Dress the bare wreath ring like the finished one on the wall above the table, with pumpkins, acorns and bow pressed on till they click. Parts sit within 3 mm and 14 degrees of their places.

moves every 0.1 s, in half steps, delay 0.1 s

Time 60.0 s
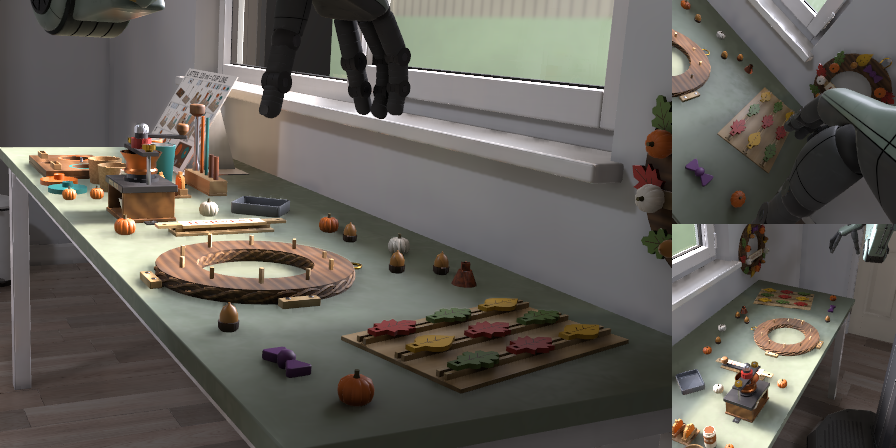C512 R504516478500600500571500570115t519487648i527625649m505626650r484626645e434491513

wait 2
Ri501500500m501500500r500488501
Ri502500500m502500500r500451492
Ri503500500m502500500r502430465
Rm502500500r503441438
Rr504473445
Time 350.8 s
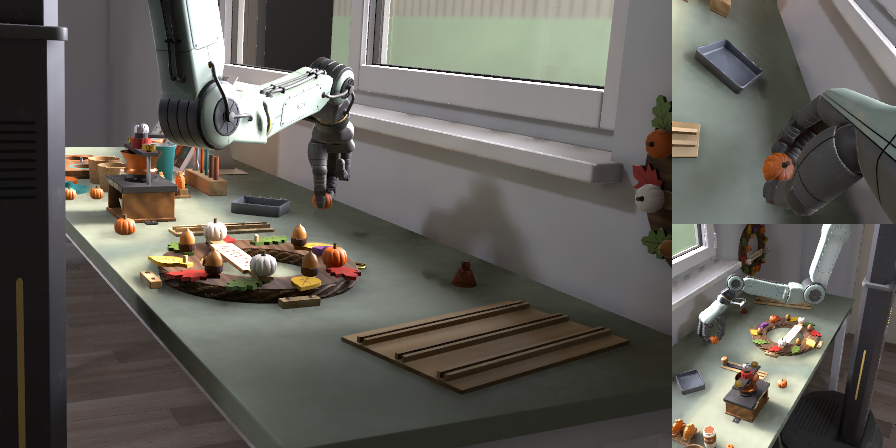C512 R502575679501600501504499600032t520527649i531578650m508578650r487548573e456531576

R441500399498448502500r500501497
R441502397498446502500r500501497
R443502397498446502500
R443502399498448502500
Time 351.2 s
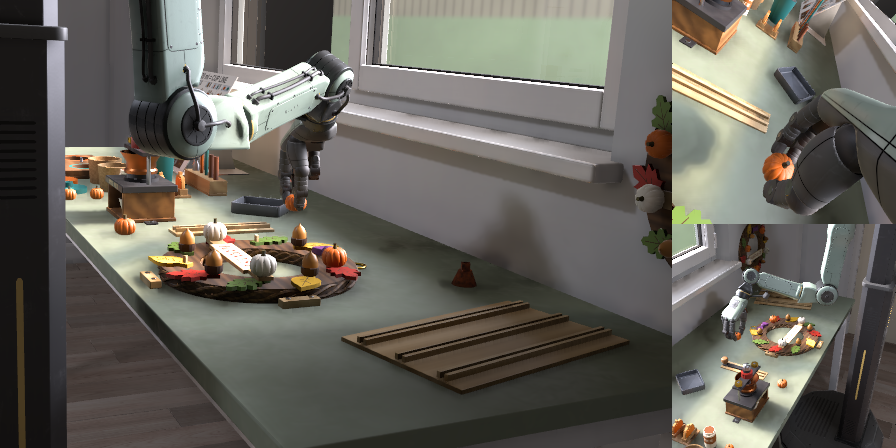C512 R489574656501600501464500593031t520527649i531577650m508578650r487550569e448533564

R443502399498448502500r500502499
R450504411496454502500
R460506433496464502500
R477506459498478502500
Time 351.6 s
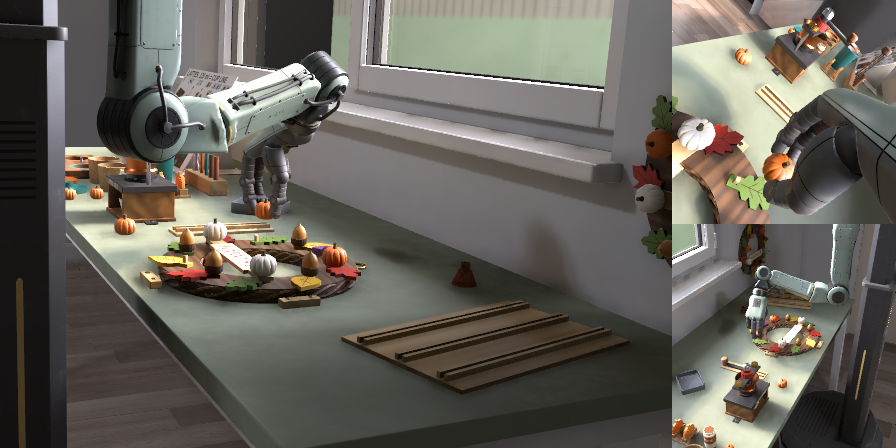C512 R478574636501600501434500575031t520527649i531577650m508578650r486552567e440533556

R490504482498490502500
R498502496
hold
hold
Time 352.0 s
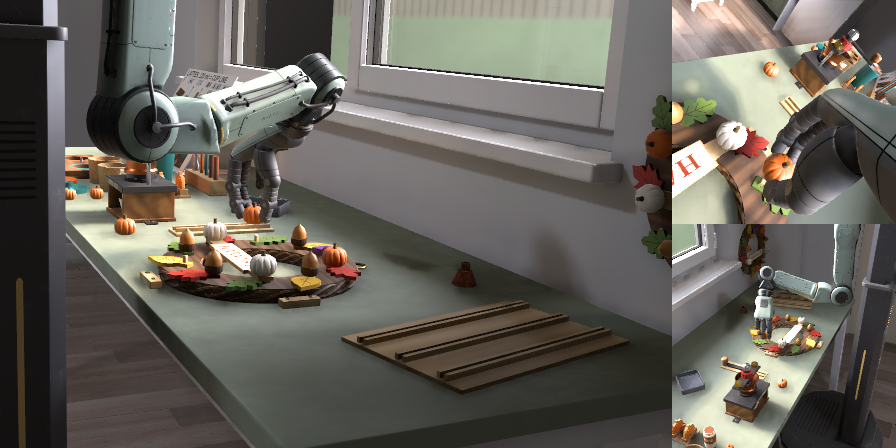C512 R475575632500600500428500570031t520527649i531577650m508578650r486552567e440533556

R504508494
R508514490
R508514492
R504514498
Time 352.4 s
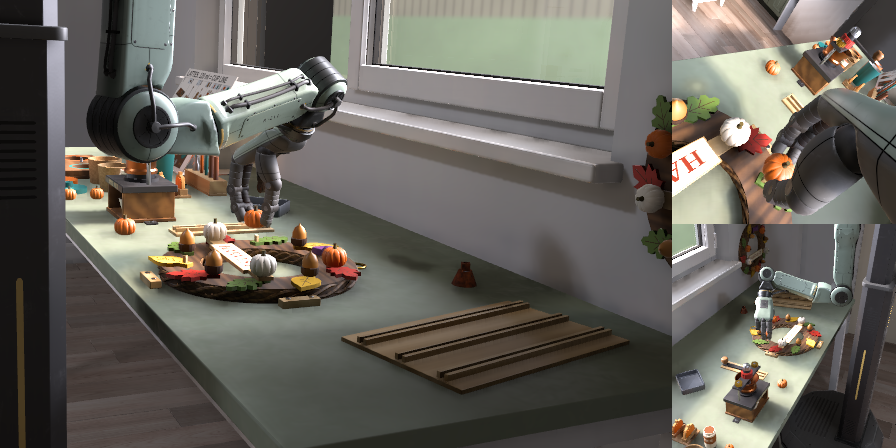C512 R477577630500600500429500570031t520527649i531577650m508578650r486552567e439533556

R500512500
R500510500
R500510500500500498500
R500508500
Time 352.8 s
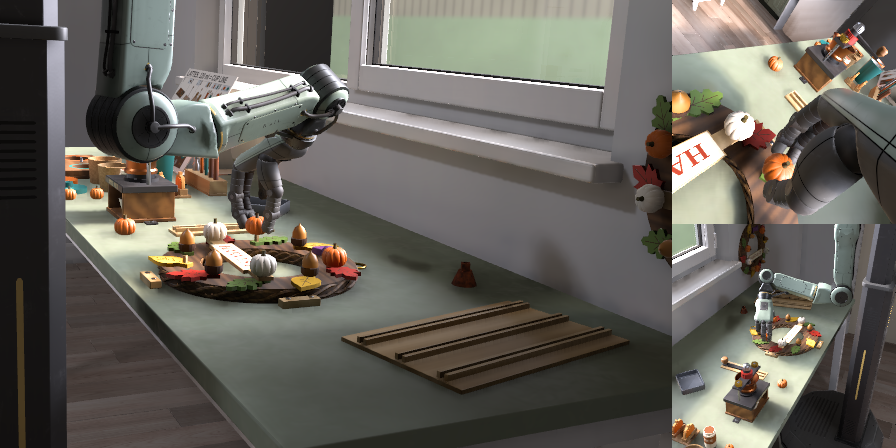C512 R477580630500600500429500570031t520527649i531577650m508578650r486552567e439532555

R500504500
R500502500
hold
hold
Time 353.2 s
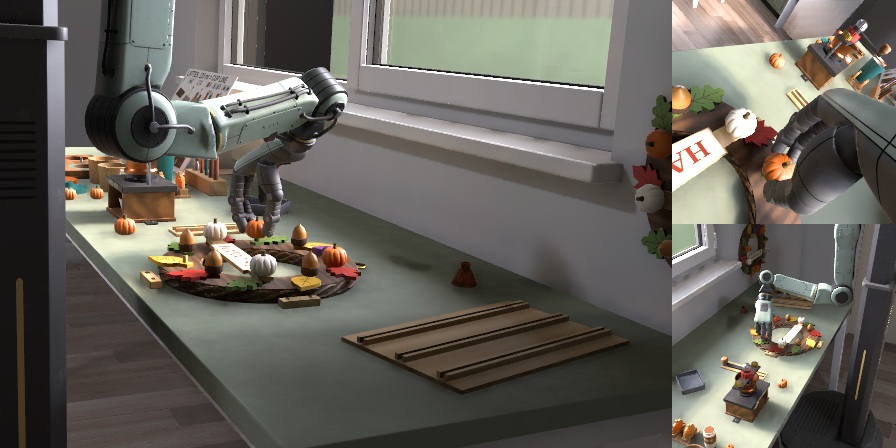C512 R477581630501600500429501570031t520527649i531577650m508578650r486552567e439532555

R500506498t501523494i498489496m500489495
R500512498t503535489i497483494m500483493r500499501
R500514500t504540486i497481493m499481491
R500514500
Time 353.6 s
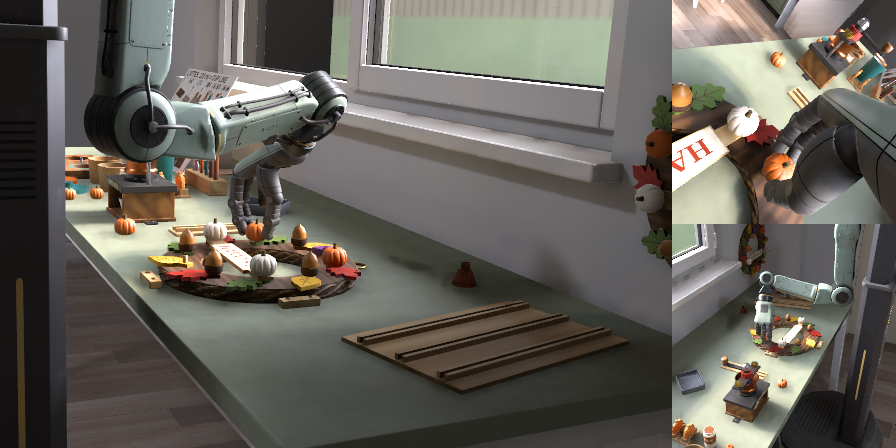C512 R477583630501600500429500570030t519528649i531576650m508577650r487551568e439532555

R500516500m499481491r500500499
R500522500
R500526500
R500530500
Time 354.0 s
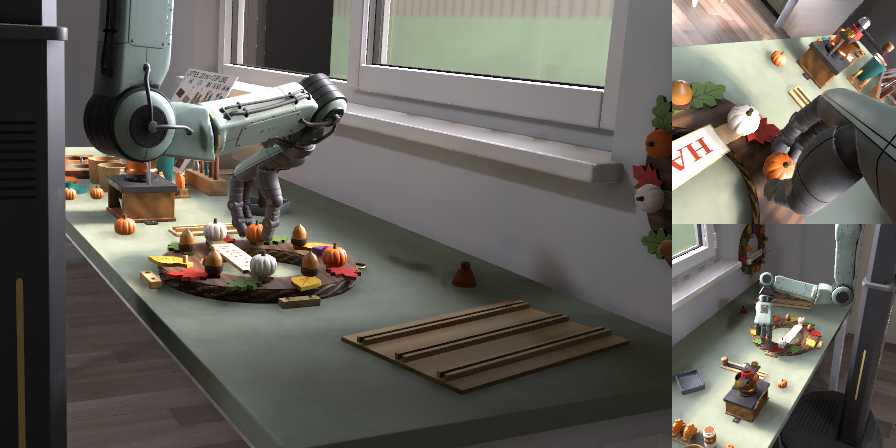C512 R477583630501600501429500570029t519528648i531576649m507577649r487551567e439532555

R500532498
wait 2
R500520498t503534489i498485495m500485494r500501500
R500510498t502526493i498489497m500488496r500501499
R500504498t502519496i499492498m501492498
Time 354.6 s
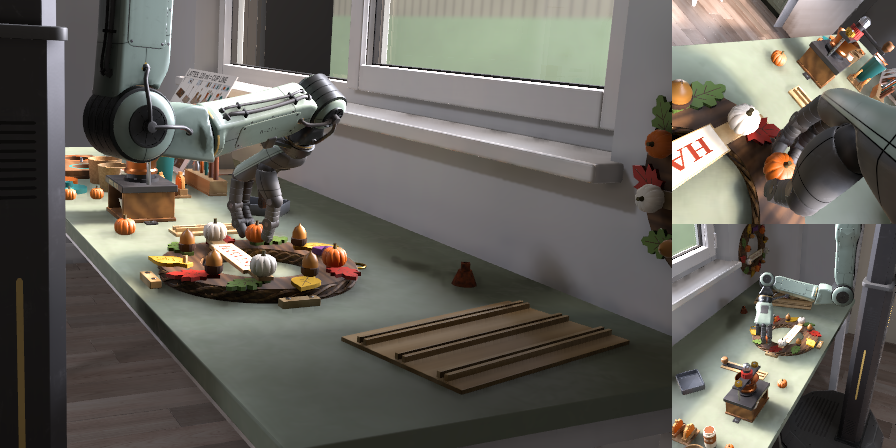C512 R477583630501600500429500570029t519528648i531576649m507577649r487552567e439533555

R500498498t501512498i499495499m501494499
R500494500t501509498i499496499m501495498
R500492498t500507499i499497500m500496499r500500501
R500492498t500506499i499498499r500499502
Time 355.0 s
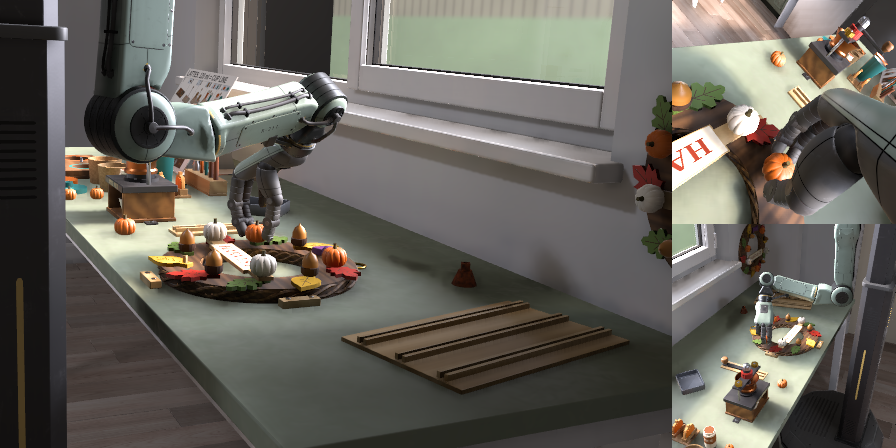C512 R477583630501600500429500570032t520527649i531577650m508578650r486552566e439533555

Rt500505499r500499503
Rt500504499i499498499m500496498r500498504
Rt500503500r500498504
Rt500502500i500499500m500497499r500499502
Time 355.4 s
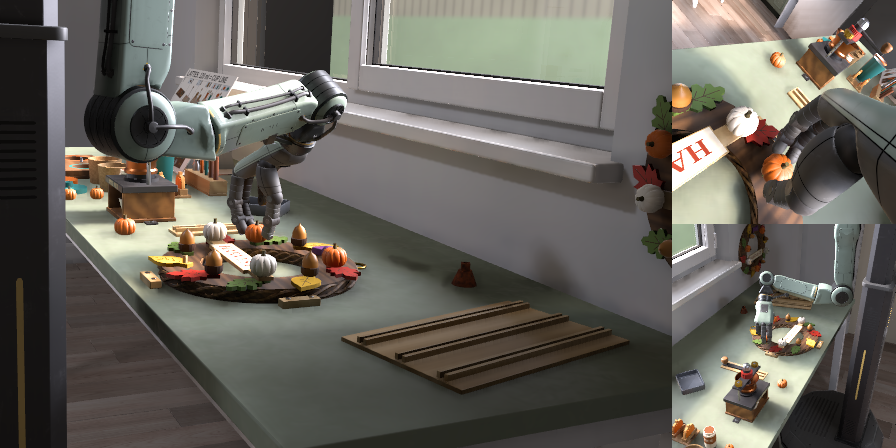C512 R477582630501600500429501570032t520527649i531578650m508579651r487550570e439532555

R500500500t500501500m500499500r500501499
R500502500t500500499i501500500m500500501r500502497
Rt500499500i500501500m500501500r500501498
Rm500501500
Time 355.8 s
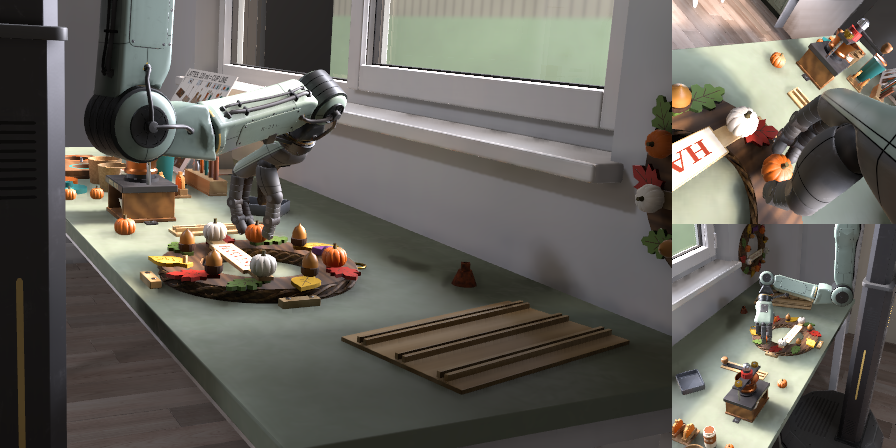C512 R477582630501600500429501570035t520526649i531579650m508580651r487551569e439532555

Rt500499500i500502500m500502500
Rt500497500i500503500m500503500
hold
Rt500499500i500504500m500503499r500499503
R500496500t500502500m500503499r500498506
R500470500t500503500r500499506
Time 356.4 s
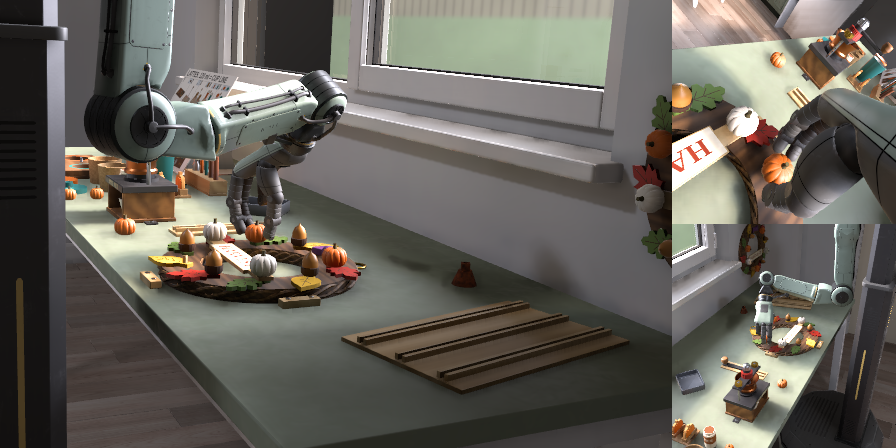C512 R477582630501600500429501570041t520523649i531583650m508584650r487550571e439532555

R500442500t500503500r500499506
R500430500r500499505
R500436500
R502462500
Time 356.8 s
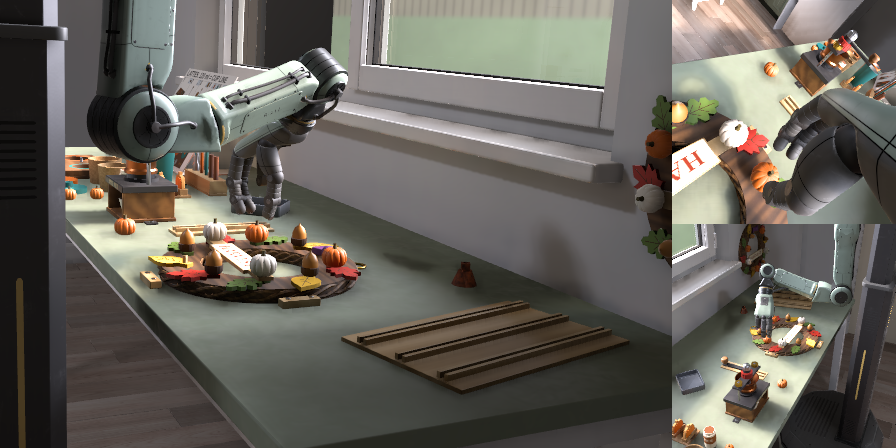C512 R477569630501600500429501570040t520527649i531585650m508586650r487549579e440533557

R502488500
hold
hold
B496500497
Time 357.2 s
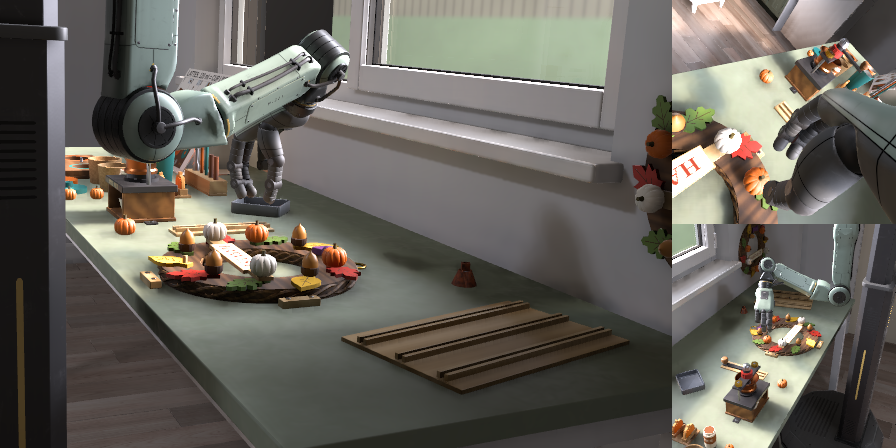C512 R477566630501600500429501570040t520527649i531585650m508586650r487548579e441533557

B485500490
B474500482
B469501478
B475500482
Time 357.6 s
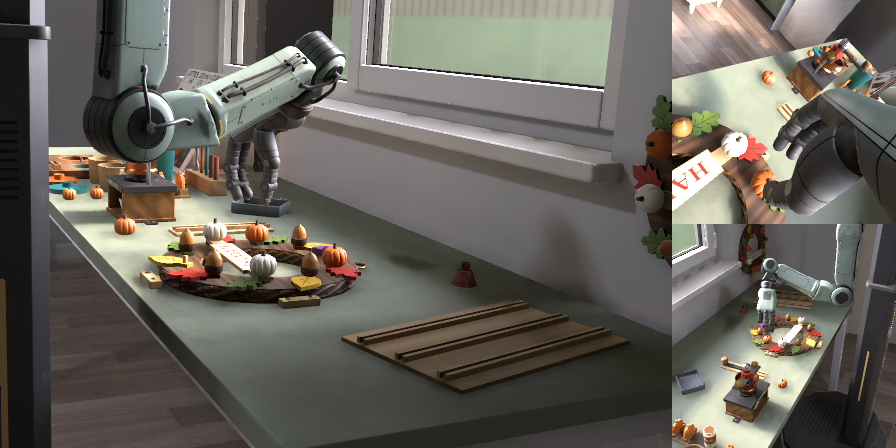C512 R473566625500600500431501572040t520527649i531585650m508586650r487548579e432533552

B488500493
R508504506500500502500
hold
hold
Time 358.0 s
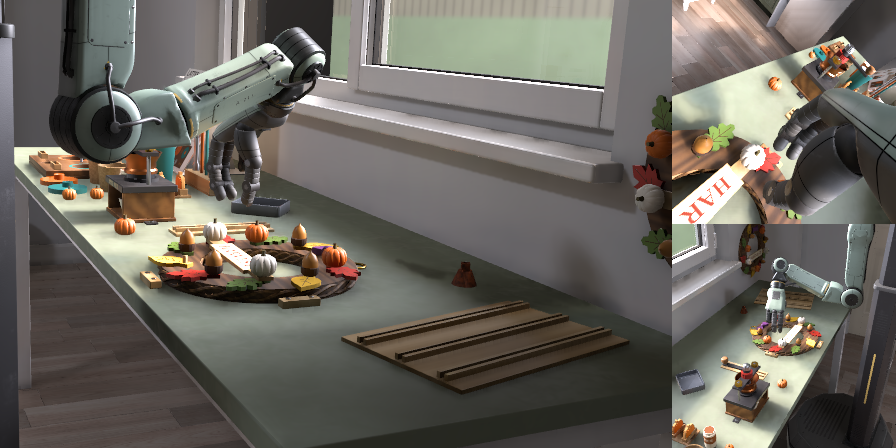C512 R470567622500600500433500574040t520527649i531585650m508586650r487548579e430533551

hold
hold
hold
hold
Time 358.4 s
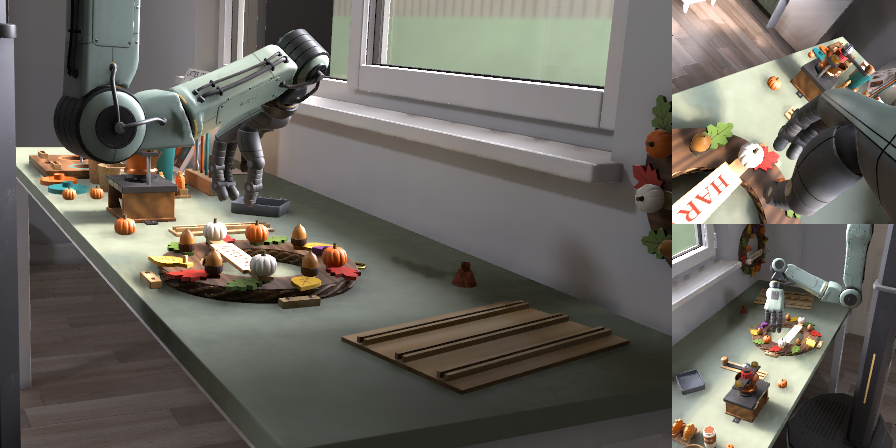C512 R469566622500600500433500574040t520527649i531585650m508586650r487548579e430533551

hold
hold
R487502528500510500500t500499500i499502500m500501500
R477508559500520500500t500495500i499506500m500505500
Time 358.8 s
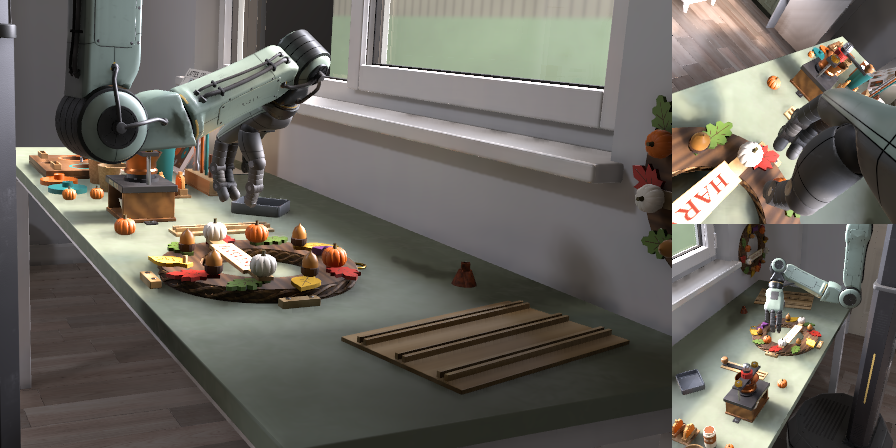C512 R470566623500600500434500575040t520527649i531585650m508586650r487548579e430533551

R468512579500528500500t500492500i500509500m500508500
R458512593502536500500t500489500i500510500m500510500
R450510591502538500500t500489500i500511500m500511500
R444510581502538500500t500489500i500511500m500511500
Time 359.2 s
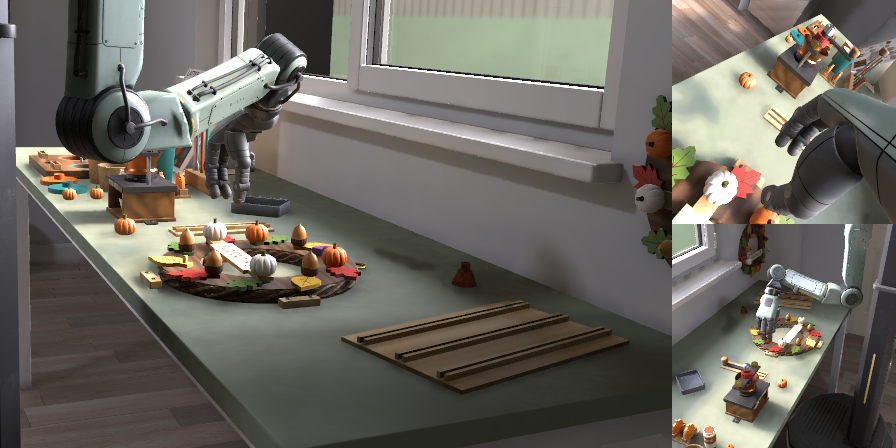C512 R462569641500600499453501588059t520517649i531595650m508595650r487548579e431533550

R442510573504538500500i500507500
R440510562504538500500
R439508552504540500500
R437508544504538500500
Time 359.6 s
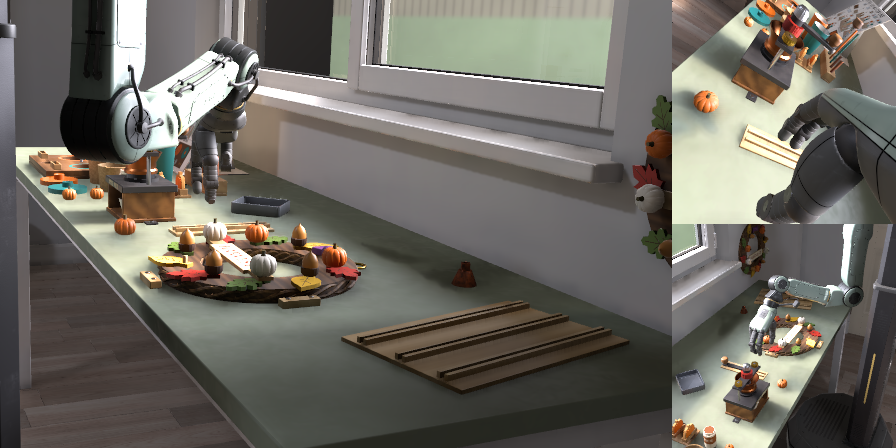C512 R449572656500600499480501598077t520509649i531604650m508604650r487548579e433533548

R435508530502538500500
R436508518502538500500
R436508514504536500500
R434508502502536500500
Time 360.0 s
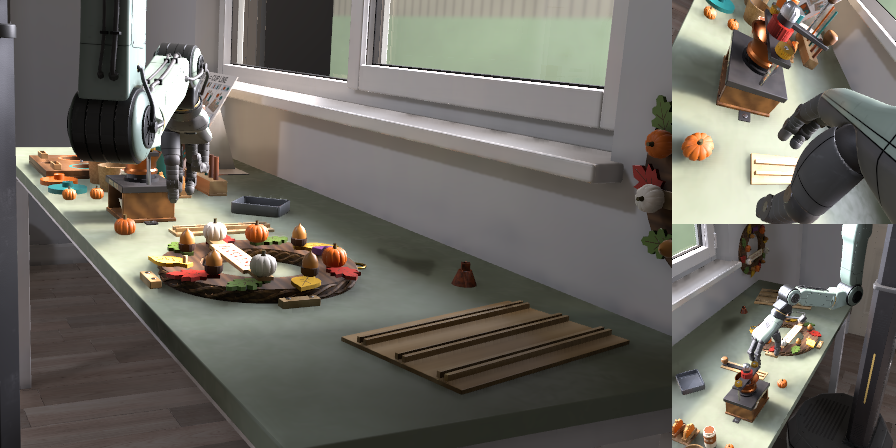C512 R434573662501600499510501600077t520508649i531604650m508604650r487548579e435533548

R434506486500538502500
R433506478500538502500
R441512473500534500500
R451522471500528500500
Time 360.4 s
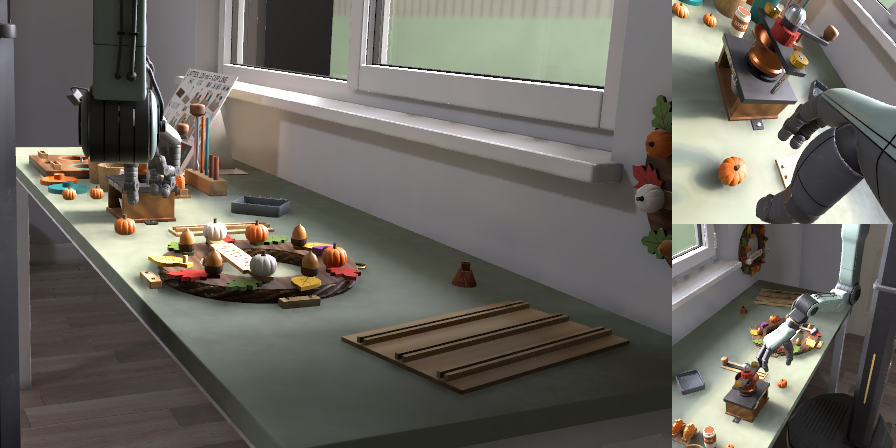C512 R420575659501600500538500593077t520508649i531604650m508604650r487548579e437533548

R467524477500520502500
R486514488
hold
hold
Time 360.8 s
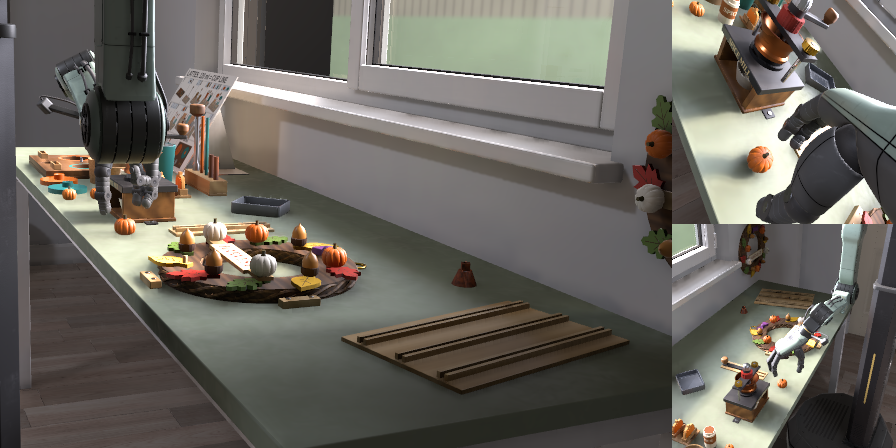C512 R414579655500600500549500587077t520508649i531604650m508604650r487548579e438533548

R498508518t500503500i500499500m500499500
R495518534t500506500i500496500m500495500
R495524530t500506500i500495500
R497526520t500505500i500495500m500495500
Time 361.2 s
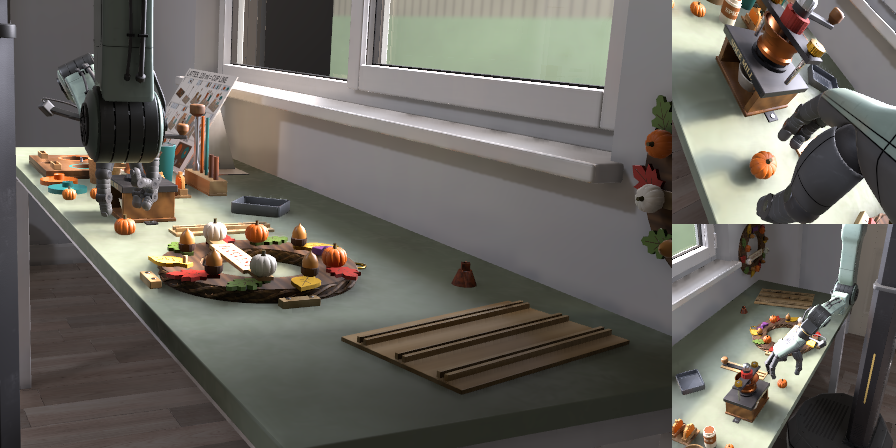C512 R413582659500600500548500587070t520512649i531601650m508602650r487548579e436533553

R500526508t500504500i500495500m500495500
R500524502t500503500i500495500m500495500
R500522498t500503500i500495500m500495500
R500520500t500504500i500495500m500494500
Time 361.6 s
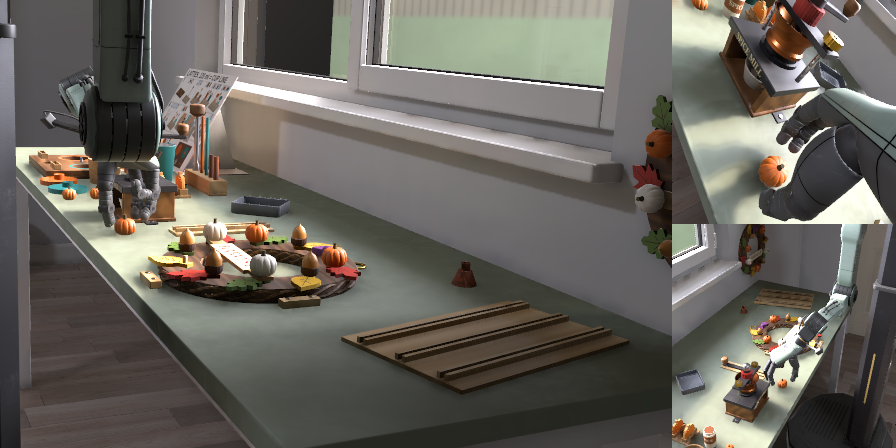C512 R413587661500600500548500587060t520517649i531595650m508595650r487548579e436533553

R500512500i500495500m500495500
Rt500504500i500495500m500494500
Rt500504500i500495500m500494500
Rt500504500i500495500m500494500
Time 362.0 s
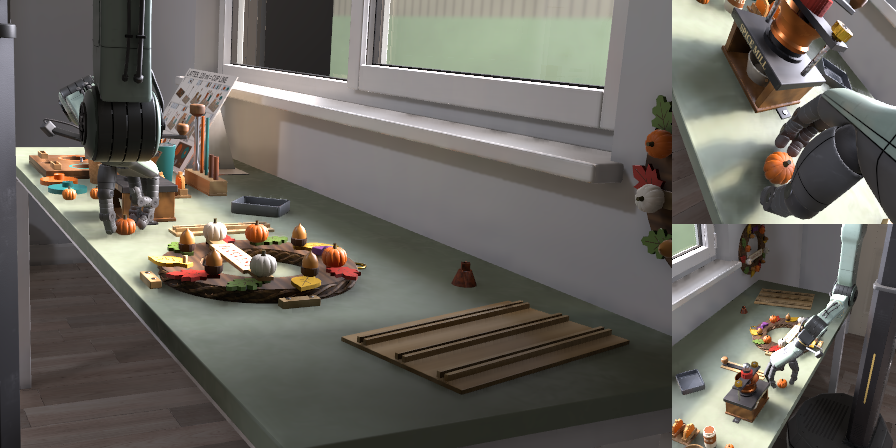C512 R413590661500600500548500587049t520521649i531589650m508588650r487548579e436533553

Rt500504500i500495500m500494500
Rt500504500i500495500m500494500
Rt499504500i500495500m500494500
Rt499505500i500495500m500494500
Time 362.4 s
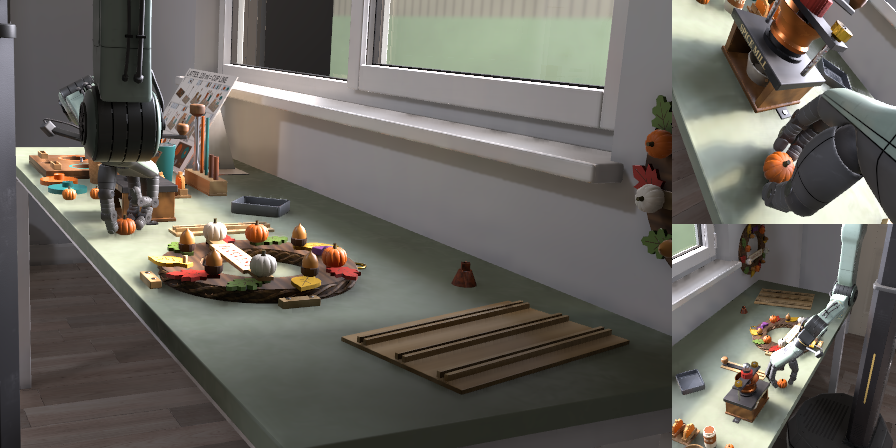C512 R413590661500600500548500588037t520526649i530583650m508581650r487548579e436533553

R500500500t499500500i500494500m500499500
Ri500494500m500500499
R500496500t500506499i500498499m500496498
R500474500t501514498i500497499m500493498r500500498
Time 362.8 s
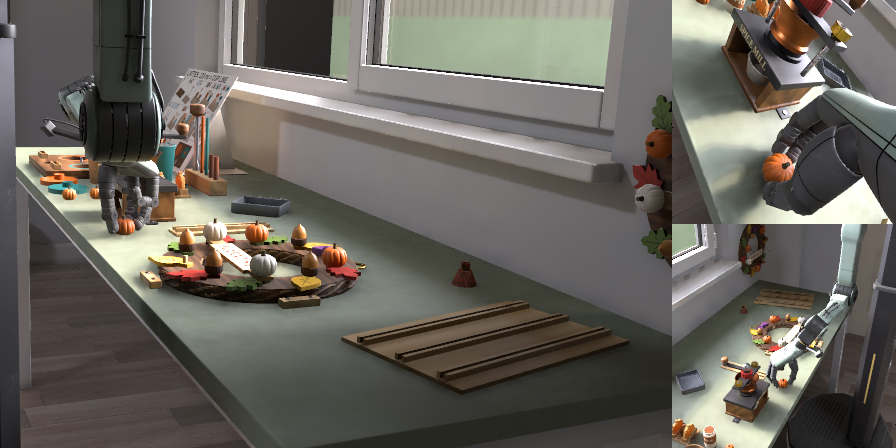C512 R413589661500600500548500588035t519525649i531577650m508579650r487548579e436533553

R504448496500502500500t502517497i499496498m500492498r500500496
R513426478500508500500
R525416455500514500500t502516497i499494498m500491497r500500496
R538430431500520500500t501517496i499492498m500490496r500500497
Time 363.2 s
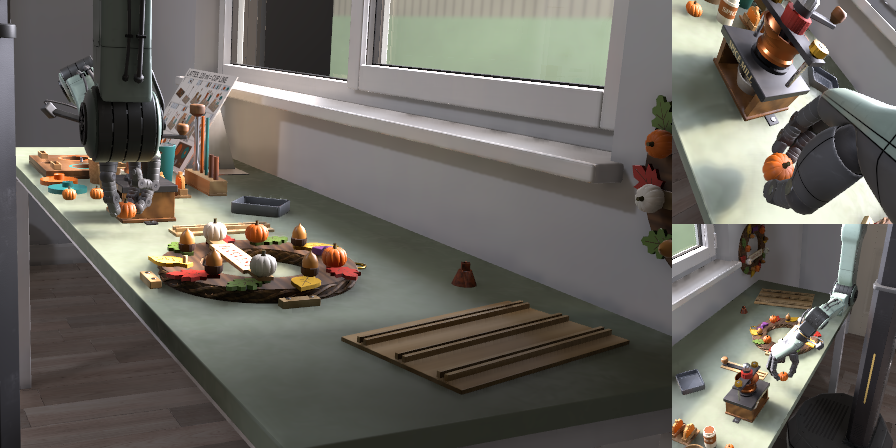C512 R415577658500600500552500585032t520528649i531578650m508579650r487548576e437533550

R550454415498526500500t501519496m499489496r500500497
R558478405498530500500t501520495i499491498r500501497
R559494398498530500500r500501497
R559500396498530500500r500501497
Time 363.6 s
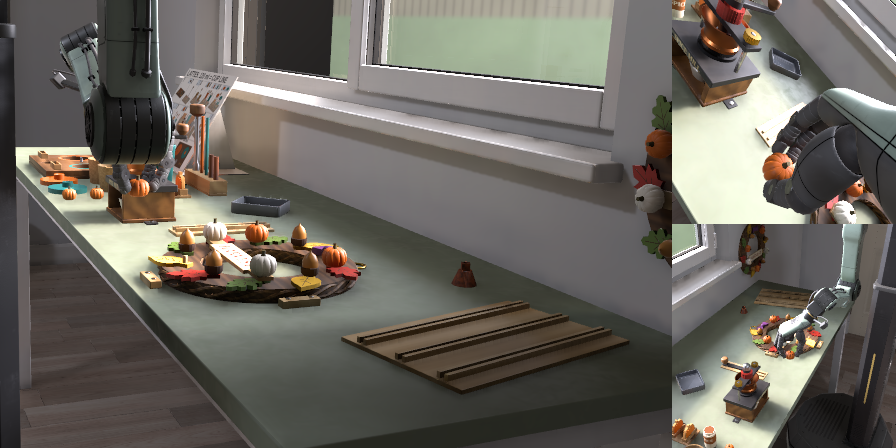C512 R426568639499600501568500573031t520528649i531578650m508578650r487549572e444530534

R559502398498532498500
R557502399498532498500r500501498
R557502399498530500500
R559502398498530500500
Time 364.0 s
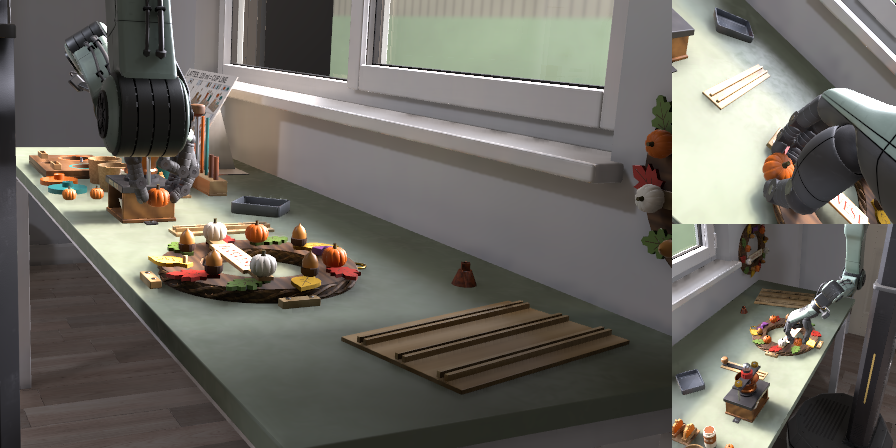C512 R439567616499600501583500555031t520528649i531578650m508578650r487550569e453523516

R559502398498532498500r500501499
R558506401498530498500
R554514407498528498500
R538530435500520498500t501517497i499493498m500490497
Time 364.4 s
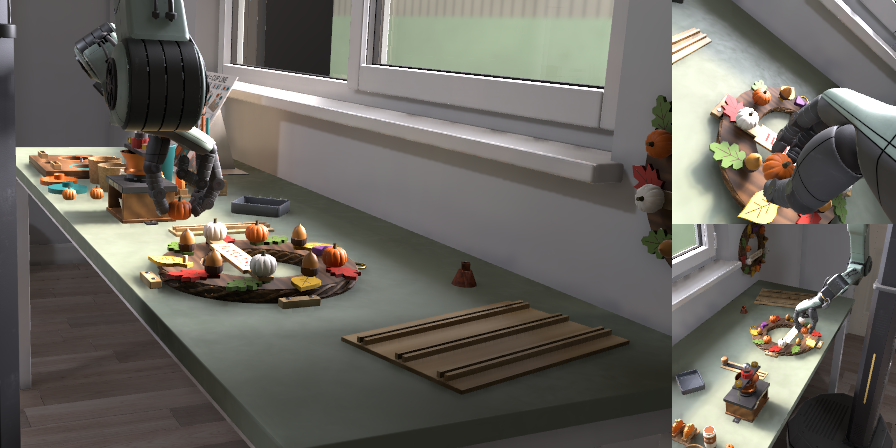C512 R452569594499600500594501535031t520528649i531578650m508578650r487551568e458512497

R521542465500512500500t501514497i499494498m500491497
R508528488
Rt501516496
Rt501515497
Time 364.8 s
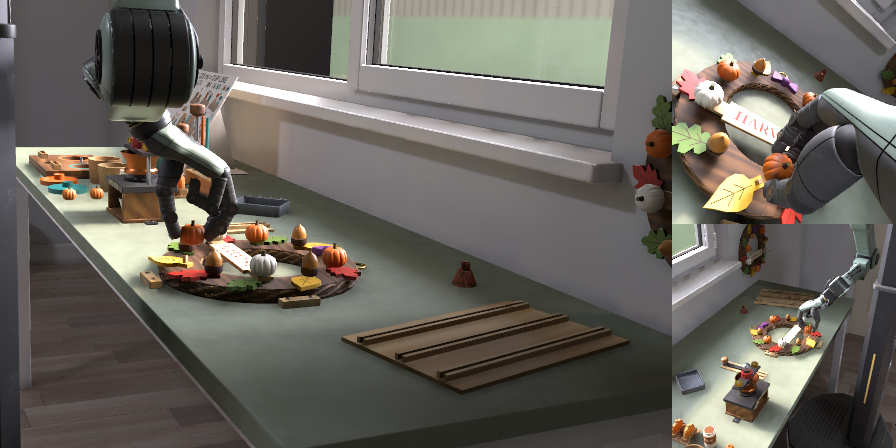C512 R456575587499600500596501527032t520527649i531578650m508578650r487551568e456509493

R500500500
R498502500
R492508500
R486512502
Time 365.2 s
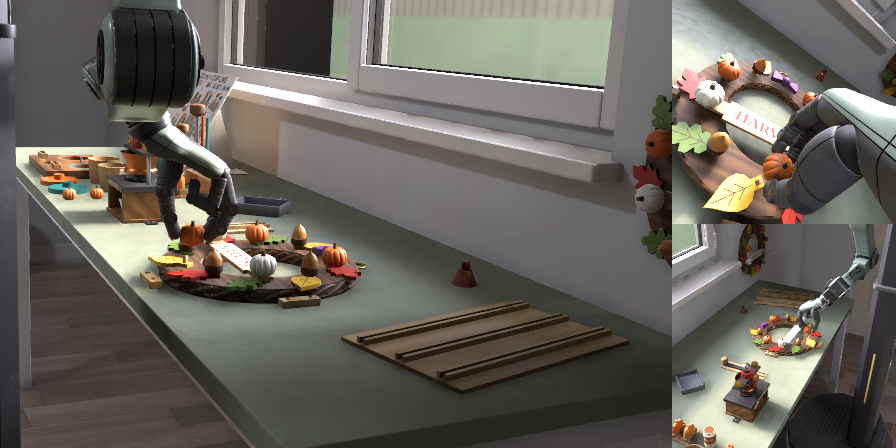C512 R456575587499600500596501527031t520528649i531578650m508578650r487551568e459509494

R488514502
R494514502
R498512500500500498500
R498510498
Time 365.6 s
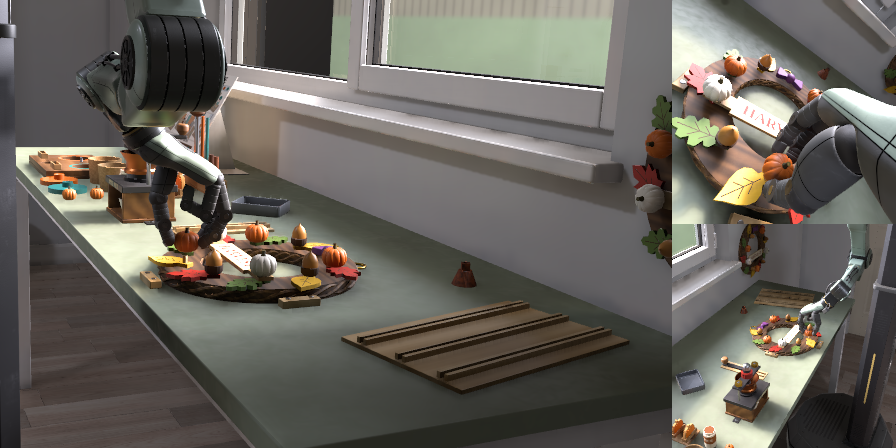C512 R454578587500600500596500527031t520528649i531578650m508578650r487551568e463510498

R500510500
R500510502
R500506500
Rt501516497
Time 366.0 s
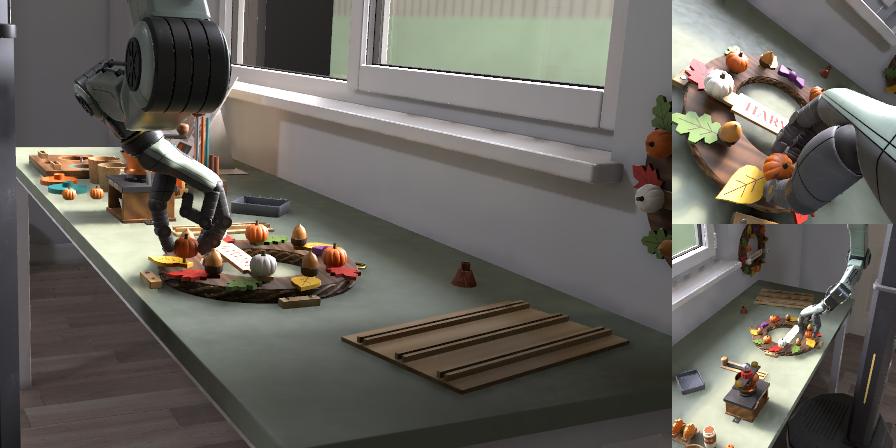C512 R454580587500600500596500527031t520527649i531578650m508578650r487551568e464510498

Rt501515497i499495499
hold
R500500500t501518496i499493498m500490496
R500506500t502527493i498489497m500486494r500500501
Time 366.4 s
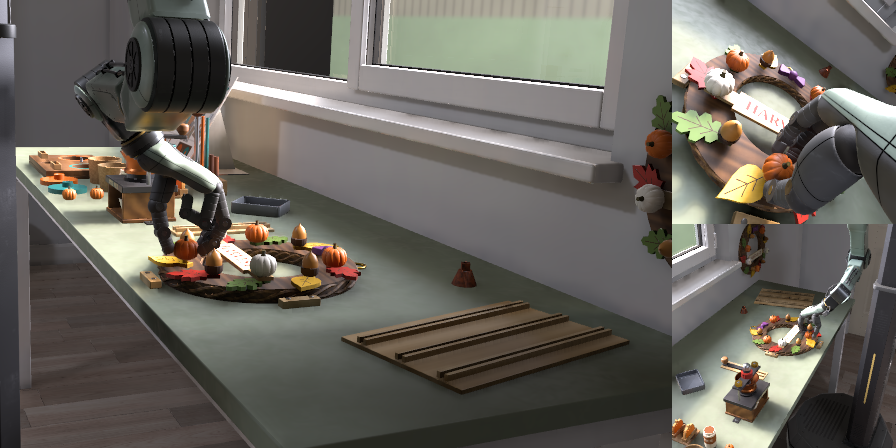C512 R454581587500600500596500527032t520527649i531578650m508578650r487551568e464510498

R500512500t502530491i498487496m499484493
R500514500t502531491i498487496r499500500
R500514500t502533490i498486496m499483493r500500499
R500516500
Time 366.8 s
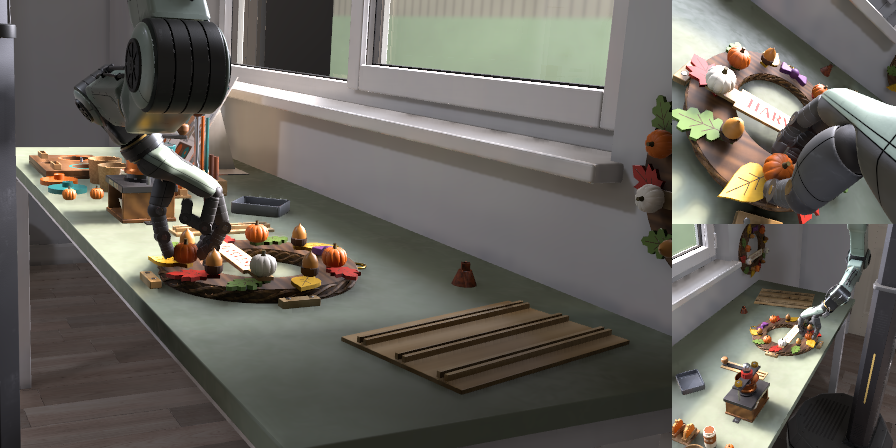C512 R454582587500600501596499527030t520528649i531577650m508577649r486551568e464511499

R502522500t503537488i498485495m499482493
R502526500t504540486i498482494m499481492
R502530500t504542485i498482494m499480492
R502530498
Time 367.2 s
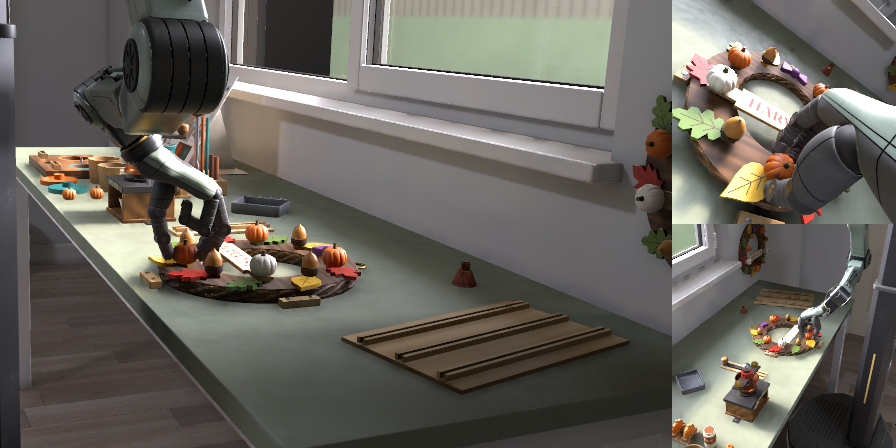C512 R454583587500600501596499527029t520528649i531576649m508577649r487551567e463511499

hold
hold
R502518498t503536489i497486496m500484495
R502510498t502528492i497490497m500487496r500501499
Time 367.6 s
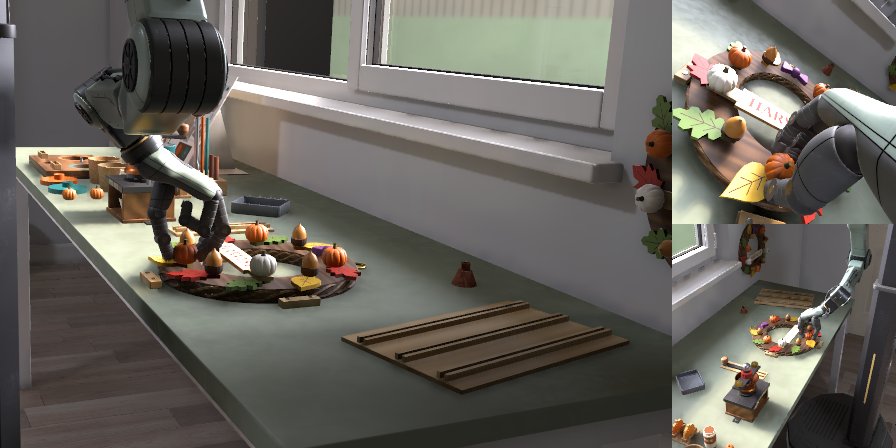C512 R454583587500600501596500527029t520528649i532575649m507577649r487551567e463511498

R502504498t501521495i498493498m500490497
R502498498t501514497i499496499m500493499
R500494498t500512498i499497499m500494499
R500492498t500510498i499498499m500495499r500500501
